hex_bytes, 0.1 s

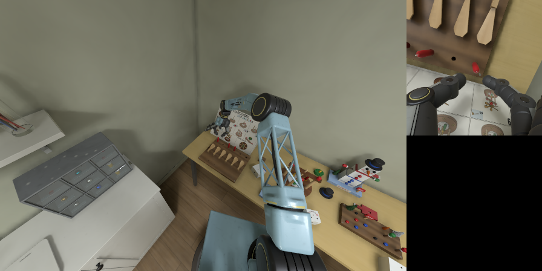R 144 854 805, -11 99 -11, -91 -6 40, 28, tips 0 -26 175, 30 125 157, 0 25 178, -30 124 157. Base. Camera 1759, 0 74 68, 100 0 0

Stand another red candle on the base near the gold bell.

806805846800800800D0D800800800800800800800800800800800800800800800
